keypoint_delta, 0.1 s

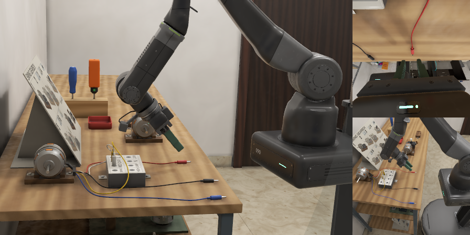R 19 425 1443, 62 77 13, -24 4 97, 30. Camera 484, 1 23 97, 100 -4 0

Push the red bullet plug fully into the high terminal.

R501525501514488509515485509
